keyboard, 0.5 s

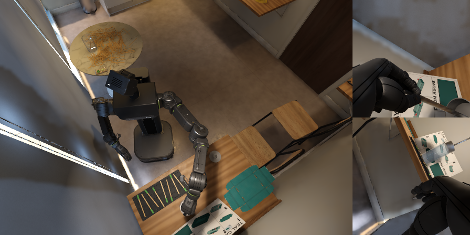R -399 1408 325, 10 89 -44, 83 -32 -45, 81, tips 13 -10 103, 18 89 104, 3 90 105, -11 90 102, -24 88 86. L 51 1024 -30, 10 97 -21, 48 14 87, 0, tips 13 -36 104, 19 -46 105, 6 -49 106, -8 -34 50, -17 -31 47. Base. Camera 2205, 0 91 42, 100 0 0

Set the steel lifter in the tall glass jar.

L> r2
